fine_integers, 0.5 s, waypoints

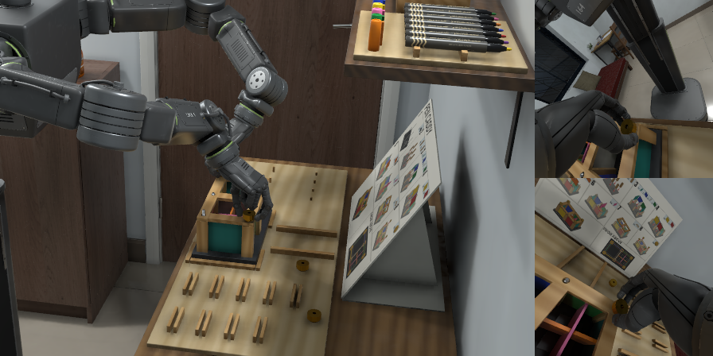R 532 -87 120, -1 1 -100, 99 -17 -1, 23, tips 10 21 104, 20 57 105, 5 58 104, -8 36 47, -18 35 42. L 445 92 119, 0 1 -100, 76 65 1, 22, tips 16 -22 104, 19 -57 105, 4 -56 105, -8 -36 47, -18 -35 43. Base. Camera 726 -1442 868, -11 89 -44, 99 14 4
53244,-8704,11953,-23955,-20191,36,2341,986,2109,10440,1977,5666,10485,471,5755,10443,-814,3583,4685,-1845,3540,4239,44527,9201,11895,-13085,-28553,-102,2244,1563,-2181,10400,1949,-5749,10518,444,-5622,10545,-847,-3565,4706,-1802,-3512,4285,0,0,0

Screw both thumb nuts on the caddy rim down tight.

53158,-8756,12198,-12439,-28796,96,3057,1167,1690,10370,1960,5967,10485,473,6081,10446,-814,3483,4985,-1845,3440,4539,44359,9223,12176,2020,-31323,13,3101,1363,-1781,10400,1944,-6145,10522,544,-6120,10550,-847,-3365,5206,-1802,-3312,4685,0,6,4
